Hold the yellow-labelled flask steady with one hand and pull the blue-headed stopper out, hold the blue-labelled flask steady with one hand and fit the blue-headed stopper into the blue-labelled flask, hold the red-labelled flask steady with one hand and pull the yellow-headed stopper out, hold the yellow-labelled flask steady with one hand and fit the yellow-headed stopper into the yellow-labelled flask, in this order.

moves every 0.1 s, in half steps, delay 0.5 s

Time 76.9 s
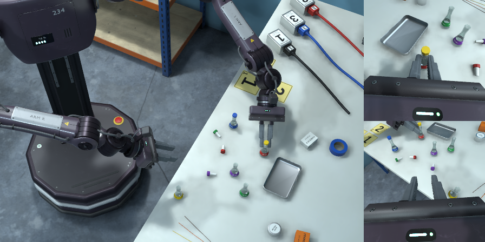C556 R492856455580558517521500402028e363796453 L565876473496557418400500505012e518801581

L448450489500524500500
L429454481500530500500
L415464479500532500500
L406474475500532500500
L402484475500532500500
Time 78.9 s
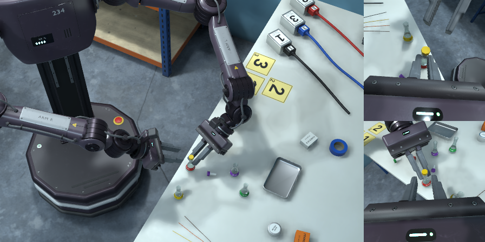C556 R497860456580558517521500402028e368797455 L505874457434557451440500580012e518804559

hold
hold
R505506503
R512512505499500503500
R517518507497500503500
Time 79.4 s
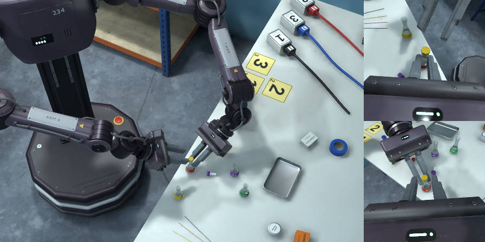C556 R501863457580557517520500402028e372800457 L505876458435557451440500580012e518805558

R518518505495500504500
R514516504
R508510504498500501500 L496500501
R501504504 L496500501500500500500
hold
hold
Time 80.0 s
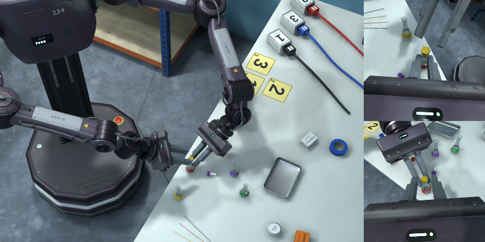C556 R504867457579559516521499402028e378801460 L505876458435557451440500580012e518805558

R496498501500500500472
hold
hold
hold
hold
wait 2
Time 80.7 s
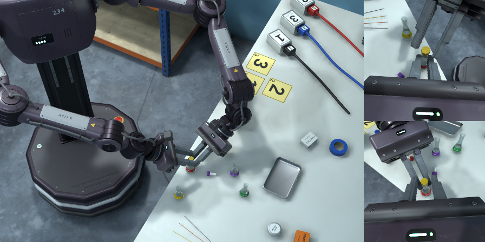C556 R506869458579560515521498402028e380802461 L505876458435557451440500580012e518805558

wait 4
R498494501
R498492501
R498490501
hold
R497494503
hold
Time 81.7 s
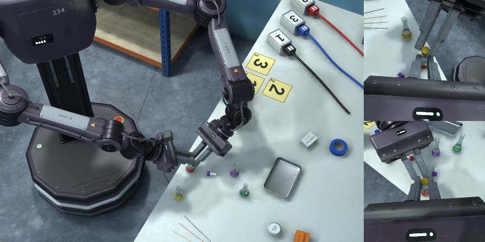C556 R506869458579560515521498402014e380802461 L505876458435557451440500580012e518805558

R496494501
R496490501
R498484501
R499478503
R497474503
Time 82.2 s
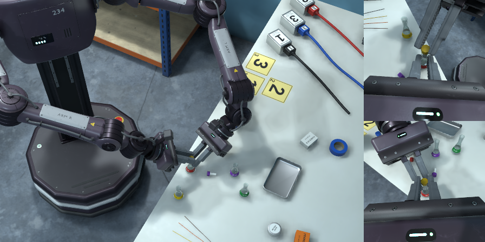C556 R506867458579560515521497402014e380801461 L505876458435557450440501580012e518805558

R497474503
R499482503
hold
hold
R496498501
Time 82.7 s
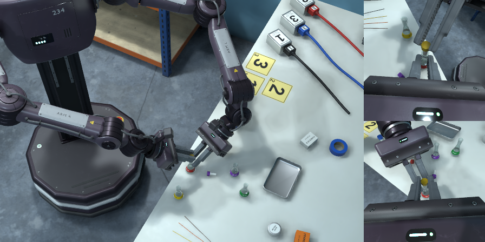C556 R506864458579560515521498402014e379799460 L505876458435557450440501580012e518805558

R494496500
R486488496
R477480488 L496498501
R469476474502500499500e479482486 L498486501500496500500
R465478463 L500472500500492500500
R465482457501500497500 L508454499500486500500
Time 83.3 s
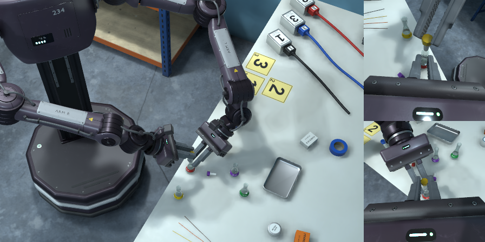C556 R506861458579560515521498402014e379798460 L505876458434557450440500580012e518805558

R466490452501500497500 L516442499500482500500
R469498449 L537436499500476500500
R473502448504500499500 L560438498500472500500
R478508450 L581450503500470500500e500478525
R479512454501500497500 L593466508498468501500
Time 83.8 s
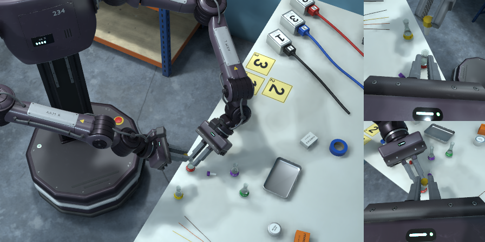C556 R501857452579560516521498402014e373794456 L505874457436557449438500578012e518805560

R483514468 L602480516498466501500
R489514478 L602496524500466500500
L600506529499468498500
R496502499 L596516537499468498500
L589526543500466500500
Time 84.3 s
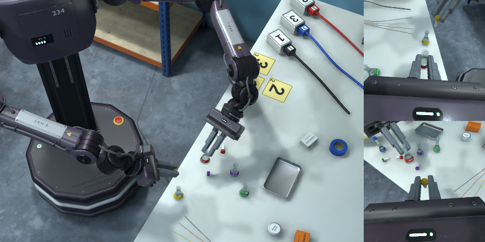C556 R493857437580558517521500402014e368796454 L522858457452557434419500559012e519798572

L584536545500466500500
L567544539500470500500
L548550533499474498500
L526546521499480498500
L510538512500486500500
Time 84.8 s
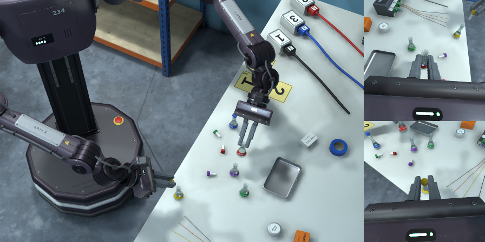C556 R492860433580557517521500402014e368797455 L547859463472557423406500534012e519797577

L501526504
L499518503
L497512503
L497506503499498498519
L496502501
